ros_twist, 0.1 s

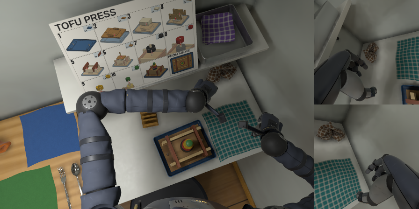R 399 -289 252, -1 0 -100, 87 -48 -1, 32, tips 15 14 124, 15 79 126, 6 43 74, -10 40 66, -22 39 59. L 500 -82 272, 0 0 -100, -80 60 0, 32, tips 15 -15 125, 15 -79 126, 6 -44 74, -10 -40 66, -22 -39 60. Base. Camera 190 105 1180, 30 0 -96, 3 -100 1

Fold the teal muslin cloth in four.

right_twist: {linear: {x: 0.000, y: 0.000, z: 0.000}, angular: {x: 0.00, y: 0.00, z: 0.00}}
right_gripper: {position: 0.032}
right_thumb: {thumb_x: 0.000, thumb_y: 0.000, thumb_z: 0.000}
right_index: {index_x: 0.000, index_y: 0.000, index_z: 0.000}
right_middle: {middle_x: 0.000, middle_y: 0.000, middle_z: 0.000}
right_ring: {ring_x: 0.000, ring_y: 0.000, ring_z: 0.000}
right_little: {little_x: 0.000, little_y: 0.000, little_z: 0.000}
left_twist: {linear: {x: 0.000, y: 0.000, z: 0.000}, angular: {x: 0.00, y: 0.00, z: 0.00}}
left_gripper: {position: 0.032}
left_thumb: {thumb_x: 0.000, thumb_y: 0.000, thumb_z: 0.000}
left_index: {index_x: 0.000, index_y: 0.000, index_z: 0.000}
left_middle: {middle_x: 0.000, middle_y: 0.000, middle_z: 0.000}
left_ring: {ring_x: 0.000, ring_y: 0.000, ring_z: 0.000}
left_little: {little_x: 0.000, little_y: 0.000, little_z: 0.000}
cmd_vel: {linear: {x: 0.000, y: 0.000}, angular: {z: -0.09}}
